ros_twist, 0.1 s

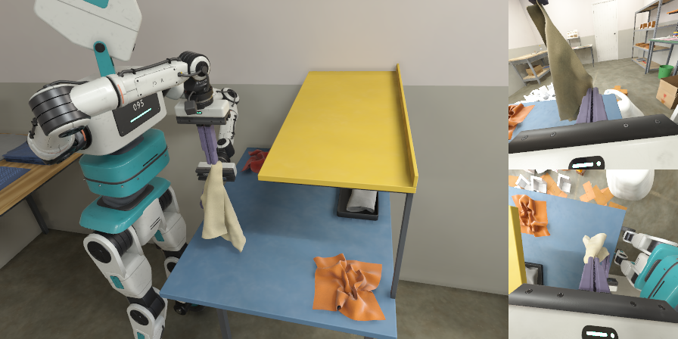R 422 -77 362, -1 7 -100, -99 -14 0, 2. L 349 -46 172, 17 -96 -23, -99 -17 -1, 2. Base. Camera 887 -815 841, -36 77 -52, 92 37 -9

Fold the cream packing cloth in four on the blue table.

right_twist: {linear: {x: -0.003, y: -0.001, z: -0.025}, angular: {x: -0.09, y: -0.01, z: -0.07}}
right_gripper: {position: 0.000}
left_twist: {linear: {x: -0.056, y: 0.066, z: 0.014}, angular: {x: 0.22, y: 0.02, z: -0.40}}
left_gripper: {position: 0.000}
cmd_vel: {linear: {x: 0.000, y: 0.000}, angular: {z: 0.00}}
